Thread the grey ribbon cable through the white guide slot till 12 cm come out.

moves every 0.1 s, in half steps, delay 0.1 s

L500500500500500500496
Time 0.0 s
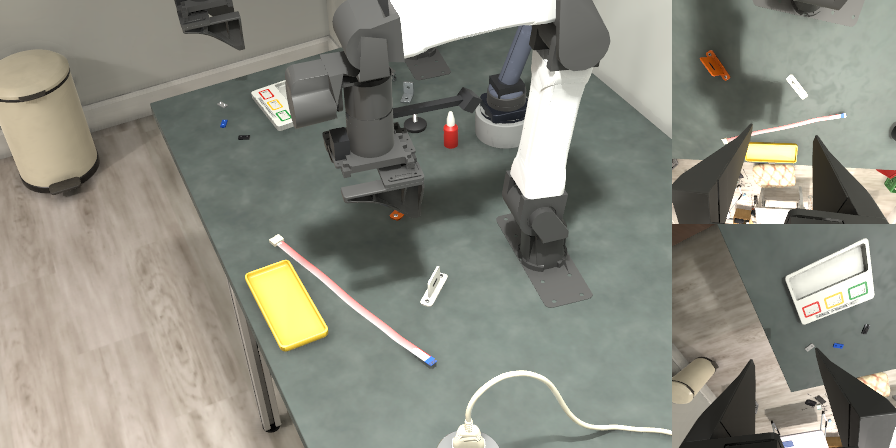C541 R437711622503600500522499402075 L504697485501600501522501403075

L497500492498508501500
L494498480496518505491
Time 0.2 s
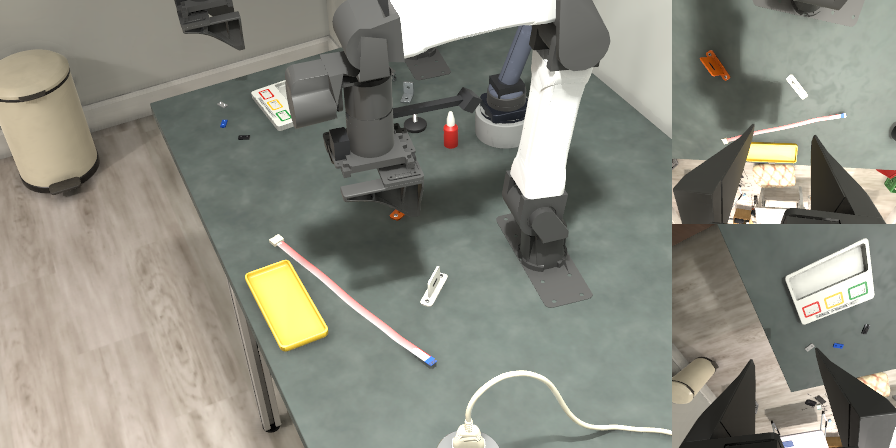C541 R437711622503600500522499402075 L504697485501600501522501402071

L493500459495534503500
L493502438493548500491
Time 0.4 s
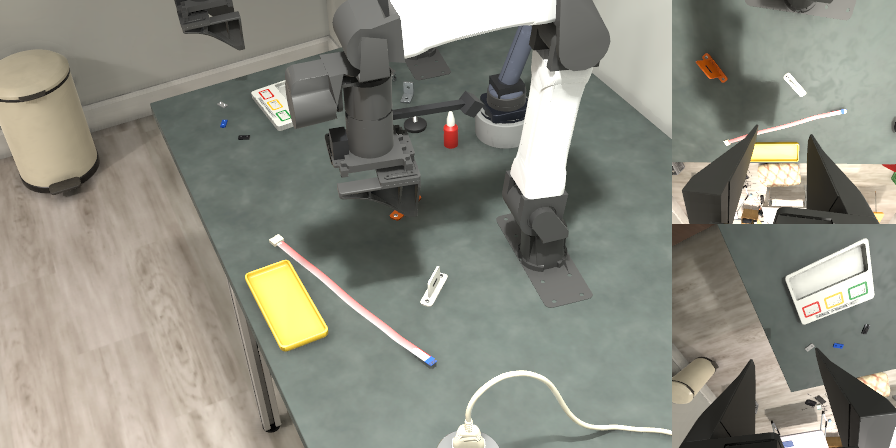C541 R437711622503600500522499402075 L504697483500600500514500401062

L494508428492558495500
L492516429495560492492
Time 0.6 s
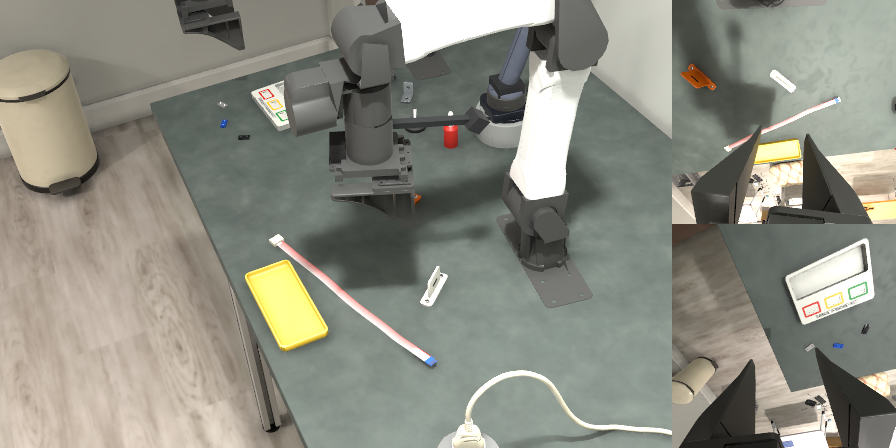C541 R437711622503600500522499402075 L504698477501600498497498400053

L492528429496562491500
L495540429495562492497
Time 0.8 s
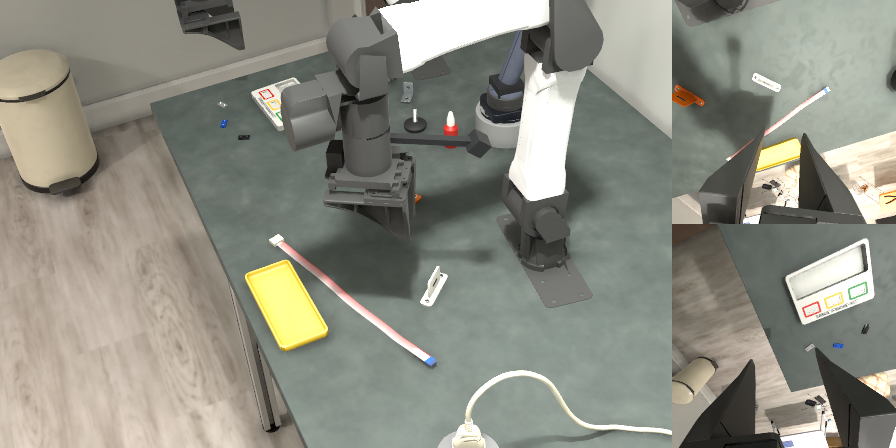C541 R437711622503600500522499402075 L503699471503600496476497403045

L503562431496562491500
L508584438497560488500
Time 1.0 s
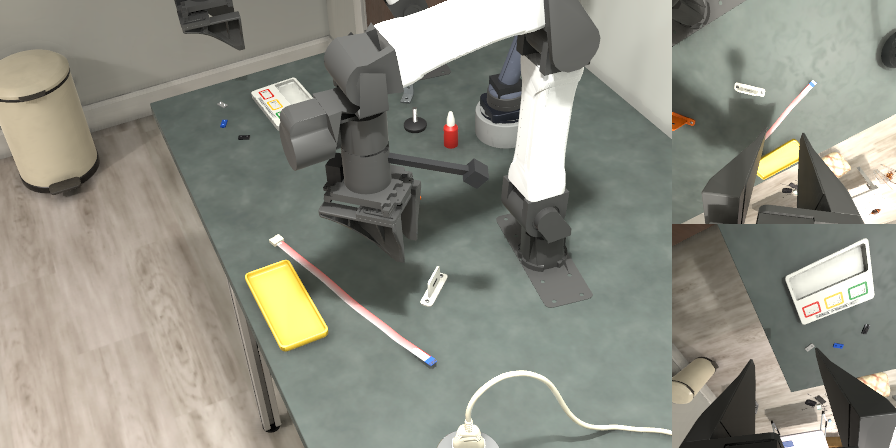C541 R437711622503600500522499402075 L503703464504600493456496410042

L511596447497554488500
L514598458498546489500
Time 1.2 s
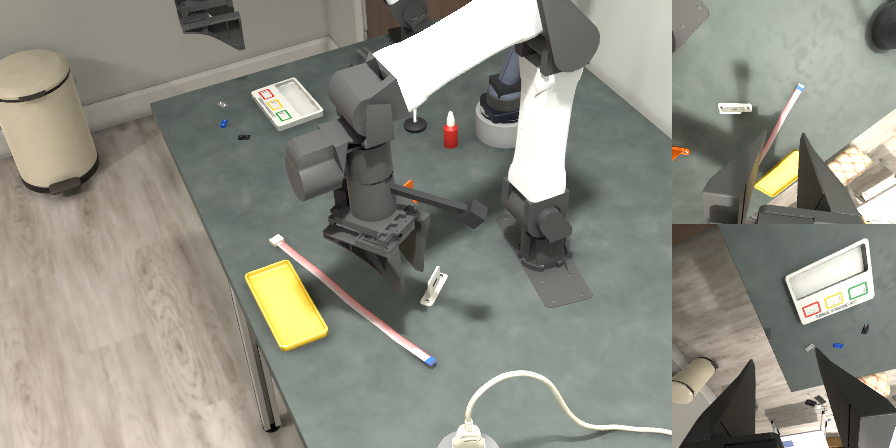C541 R437711622503600500522499402075 L503712458506599492439497421042

L516586469499534491500
L512570478500524493500
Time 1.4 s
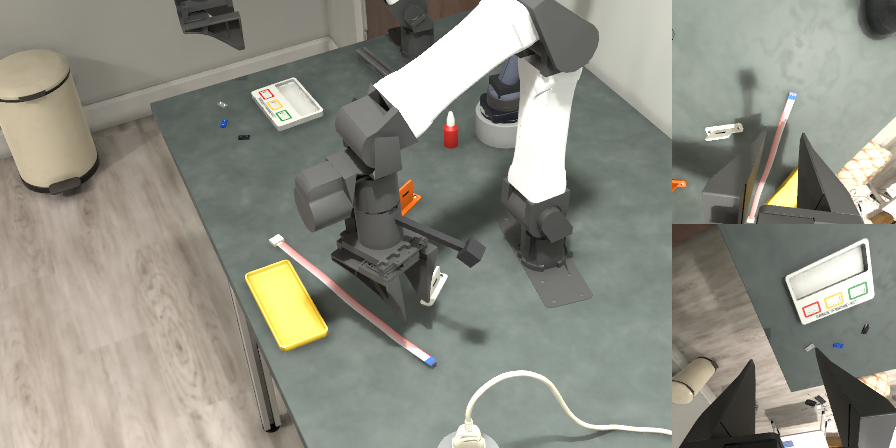C541 R437711622503600500522499402075 L504721455507599490428498430042

L509548487500514496500
L507526493
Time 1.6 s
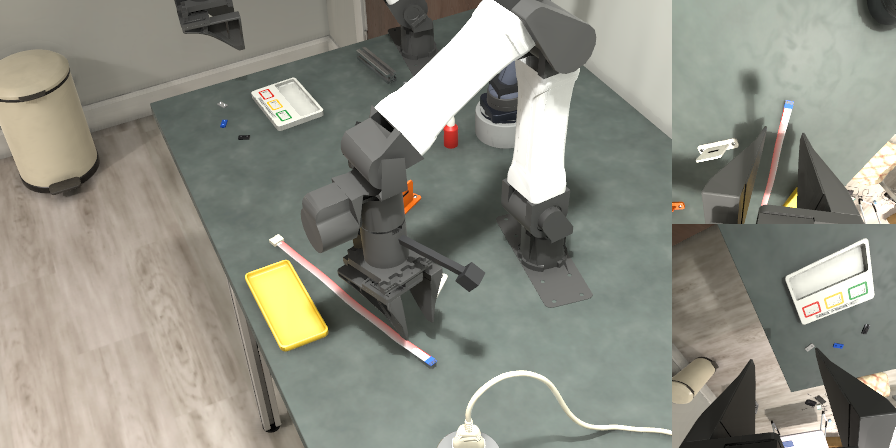C541 R437711622503600500522499402075 L505726453508599490424499436042

hold
hold
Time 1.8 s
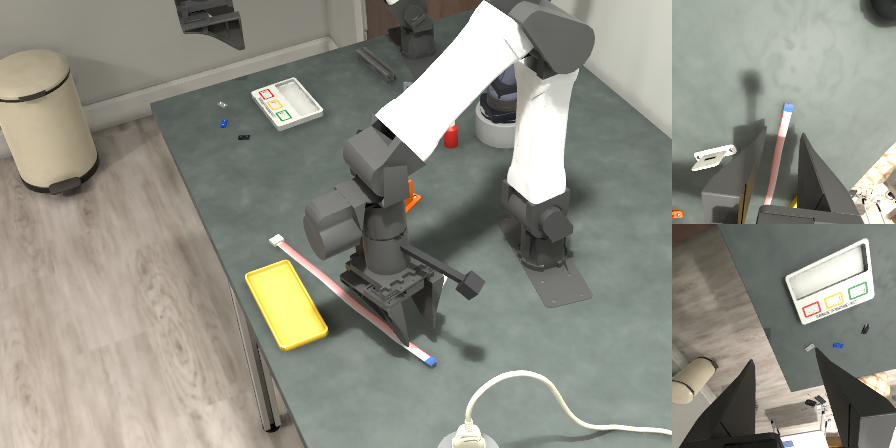C541 R437711622503600500522499402075 L505728453508599489423499436042

L503508498500500496486
L502520499498500494500
